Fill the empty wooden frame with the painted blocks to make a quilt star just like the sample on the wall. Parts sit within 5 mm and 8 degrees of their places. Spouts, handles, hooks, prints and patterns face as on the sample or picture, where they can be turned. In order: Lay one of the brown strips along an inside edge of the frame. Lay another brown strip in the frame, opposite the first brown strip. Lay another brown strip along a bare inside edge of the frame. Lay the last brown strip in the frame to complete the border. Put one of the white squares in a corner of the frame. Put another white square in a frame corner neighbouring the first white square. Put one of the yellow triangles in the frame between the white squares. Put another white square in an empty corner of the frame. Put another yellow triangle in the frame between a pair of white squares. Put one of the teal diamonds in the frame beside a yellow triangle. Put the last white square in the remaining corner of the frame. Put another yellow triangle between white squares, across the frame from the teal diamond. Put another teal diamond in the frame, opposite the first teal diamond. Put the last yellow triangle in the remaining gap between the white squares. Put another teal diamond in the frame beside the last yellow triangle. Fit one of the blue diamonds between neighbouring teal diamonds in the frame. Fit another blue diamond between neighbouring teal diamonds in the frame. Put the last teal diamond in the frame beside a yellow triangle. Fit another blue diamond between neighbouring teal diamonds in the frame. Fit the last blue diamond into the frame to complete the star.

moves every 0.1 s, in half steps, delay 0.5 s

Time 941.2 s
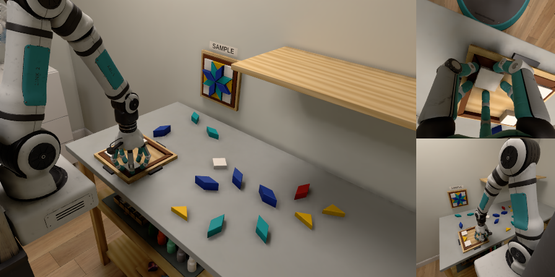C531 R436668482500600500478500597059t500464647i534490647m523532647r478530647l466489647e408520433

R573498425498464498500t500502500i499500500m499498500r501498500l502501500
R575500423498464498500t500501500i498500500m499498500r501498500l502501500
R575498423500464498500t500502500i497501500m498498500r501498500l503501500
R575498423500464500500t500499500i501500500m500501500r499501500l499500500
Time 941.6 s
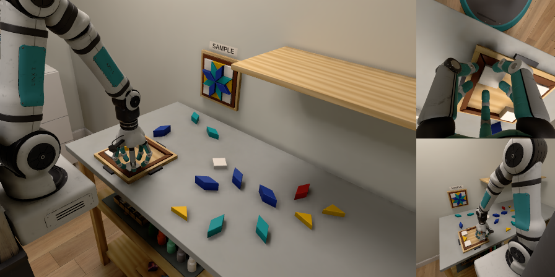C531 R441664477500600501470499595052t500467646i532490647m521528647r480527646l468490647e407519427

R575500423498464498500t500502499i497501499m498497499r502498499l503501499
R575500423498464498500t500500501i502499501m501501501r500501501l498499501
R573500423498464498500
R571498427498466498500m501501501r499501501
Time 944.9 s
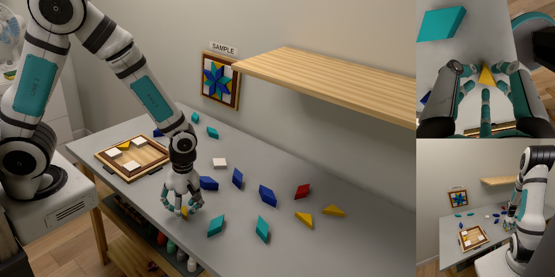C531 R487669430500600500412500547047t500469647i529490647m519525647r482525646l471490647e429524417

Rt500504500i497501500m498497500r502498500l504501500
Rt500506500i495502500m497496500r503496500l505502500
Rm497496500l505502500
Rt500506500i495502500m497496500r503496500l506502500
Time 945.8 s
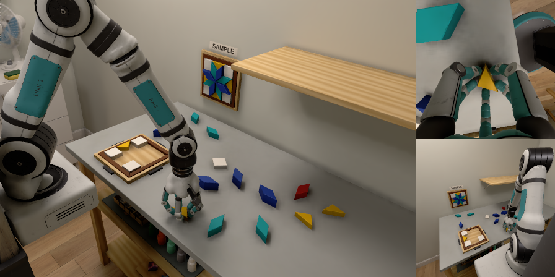C531 R487671430500600500412500547037t500475647i525492647m516522647r484522647l475492647e431524418

Rr505494497l507503497
R498490500m495495498l505503498
R498474500m494497498r504496498
R487460513i495500498r505496498
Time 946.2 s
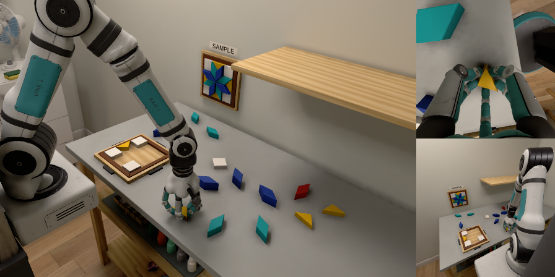C531 R487671430500600500412500547034t500478647i522494647m516521647r484521647l477492647e431524418

R465452533
R442462554500502500500
R427480567i495499498l503504499
R419494573500502502500
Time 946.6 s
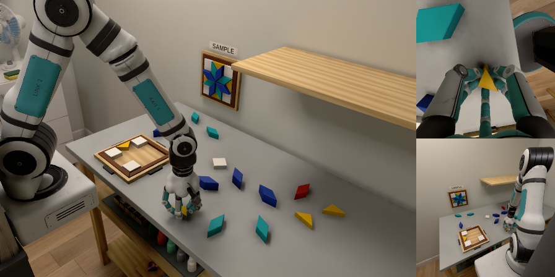C531 R486669430500600500412500547032t500479647i522494646m516519647r484520647l480492646e429523417

R417500576502502502500
R419500575502502502500
R419500575502504500500m493498497r506496497l503504498
R419498575
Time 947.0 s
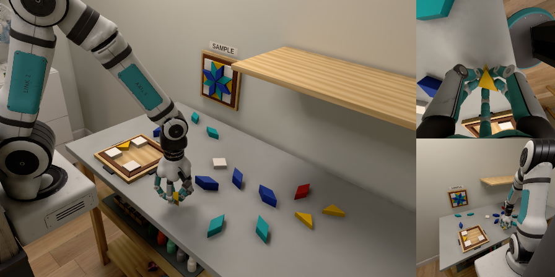C531 R476662441501600500412501548032t500479646i522494646m516519647r484521647l480492646e416519418

R417500576502502502500
R419500575502502502500
R419500575
R421498575502502502500
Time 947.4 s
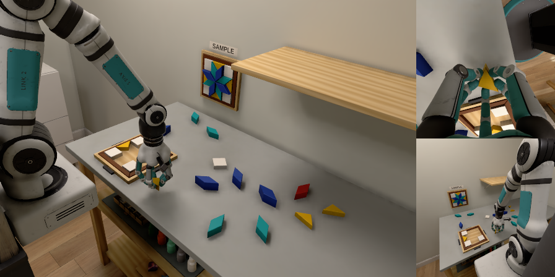C531 R458662457501600500413501550032t500479647i521494646m516519647r485521647l479493647e409518420

R423498575
R431500567500502502500
R442502556500502502500
R460504538502502502500
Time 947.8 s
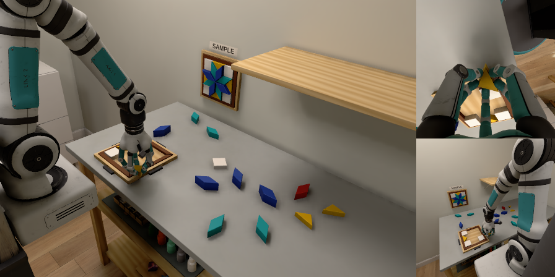C531 R441662473501600500414501551032t500479646i521494646m516519647r485521647l480493647e404518424

R477508521
R490508506
hold
hold
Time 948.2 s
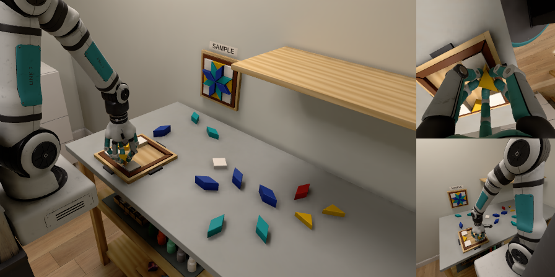C531 R426662488501600499415501552032t500479646i521494646m516519647r485521647l480493647e402519430

R502500498
hold
hold
hold
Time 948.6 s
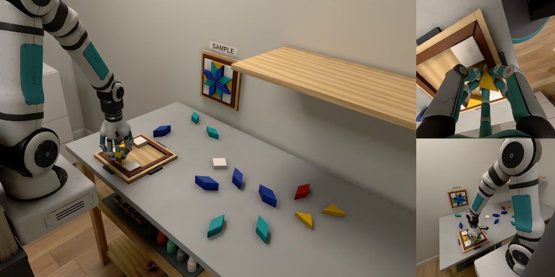C531 R423663491500600500415500552032t500479646i521494646m516519647r485521647l480493647e402519433

hold
hold
hold
hold
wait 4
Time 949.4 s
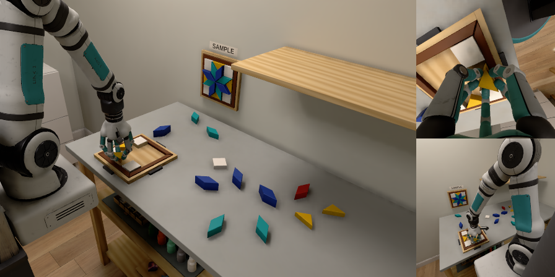C531 R423664491500600500415500552032t500479646i521494646m516519647r485521647l480493647e402519433

hold
R504502498
R506508498
R504508500500502500500
R502506500
R500508498
R500512496
R500510496
R498506496
hold
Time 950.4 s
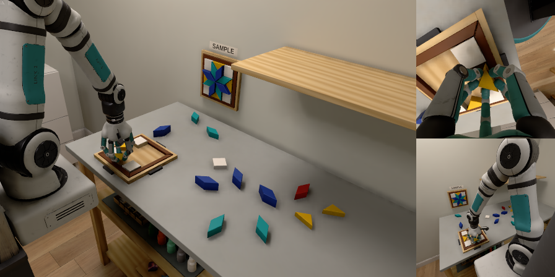C531 R424665491500600500415500553032t500479646i521494646m516519647r485521647l480493647e403520435

R500498496
hold
hold
Rt500502499i496498499m495498499r504497498l502503499
